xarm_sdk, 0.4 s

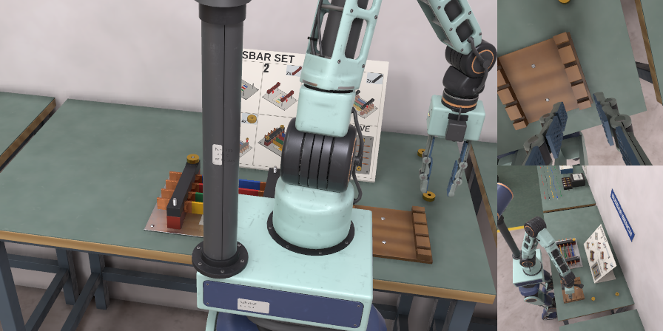R 278 -247 167, 0 0 -100, -5 -100 0, 40. Base. Camera -784 -7 860, 83 12 -55, 16 -99 3
arm.set_servo_cartesian([278.3, -247.0, 167.0, 179.9, 0.1, -2.9])
arm.set_gripper_position(248)
base.move(0.0, 0.0, 0.0)

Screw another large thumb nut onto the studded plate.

arm.set_servo_cartesian([278.7, -246.5, 167.0, 179.8, 0.2, -2.9])
base.move(0.8, -14.2, 0.2)
